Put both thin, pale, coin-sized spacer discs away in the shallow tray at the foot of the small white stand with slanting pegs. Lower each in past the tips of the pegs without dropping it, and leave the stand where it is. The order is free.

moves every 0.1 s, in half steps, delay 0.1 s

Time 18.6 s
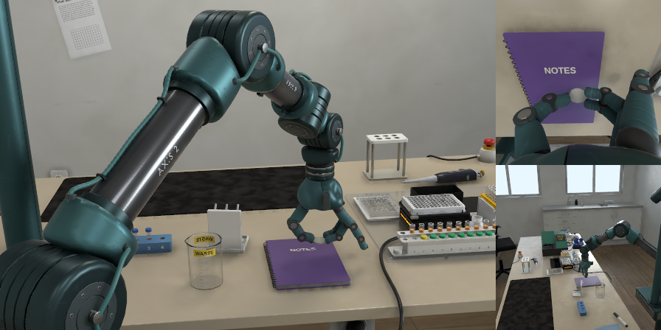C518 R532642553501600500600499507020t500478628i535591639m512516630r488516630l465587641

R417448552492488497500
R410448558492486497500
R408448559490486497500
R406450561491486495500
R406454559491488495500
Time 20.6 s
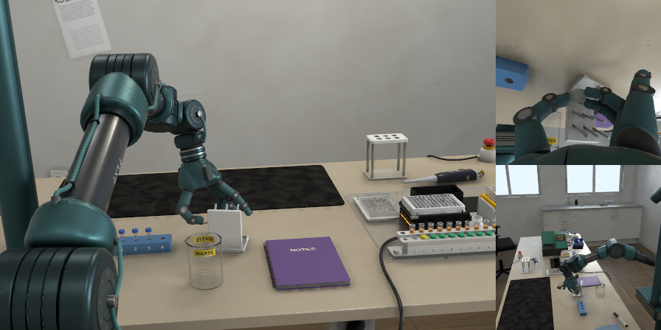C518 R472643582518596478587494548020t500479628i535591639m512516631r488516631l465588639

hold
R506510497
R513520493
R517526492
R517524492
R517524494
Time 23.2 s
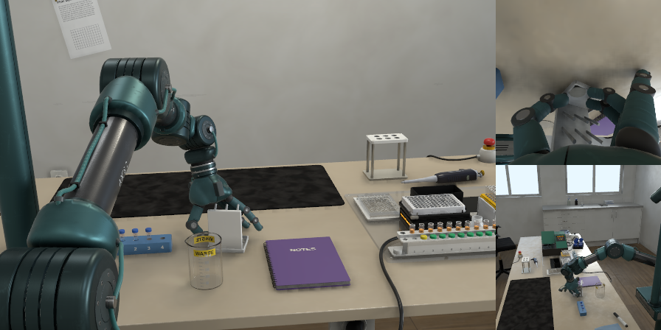C518 R478651580518596478587494548027t500476628i535591639m512521631r488520631l465588639

R469456510i500506495l500508495
R462446514t500501500i500509493l500511493
R456440513l500510493
R455436509i500507494l500506495
R456430499l500503497
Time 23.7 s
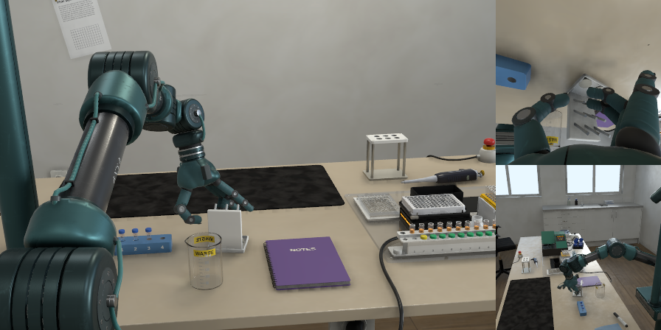C518 R470640582518596478588494548026t500477628i535597634m512520630r488520631l465599632

R465434486i500504496l500503497
R477444473i500504496l500503498
R489458473i500503498
R495472477l500504497
R495484487i500504496l500502498
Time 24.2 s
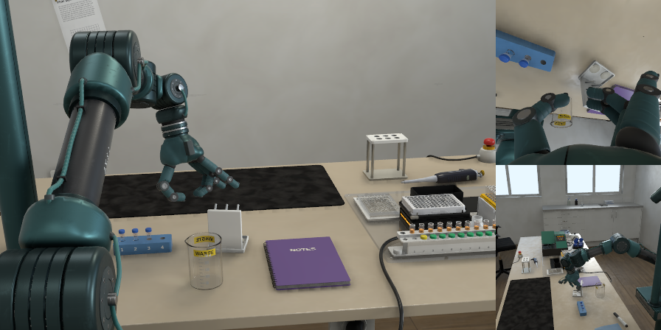C518 R463626579519596478587494548025t500477628i535598633m512520630r488520631l465600631

hold
R498498498i500503497l500501499
hold
hold
hold
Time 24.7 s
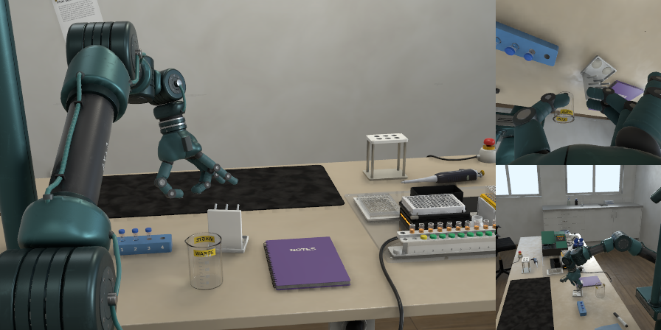C518 R462624577518596478587494548025t500477628i535602629m512520630r488520631l465601631

hold
hold
hold
hold
hold
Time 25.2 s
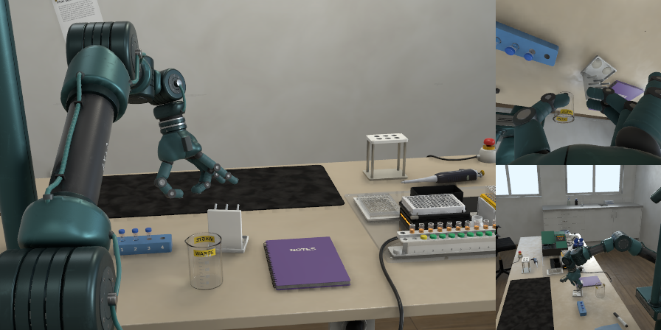C518 R462624577518596478587494548025t500477628i535602629m512520630r488520631l465602630

done
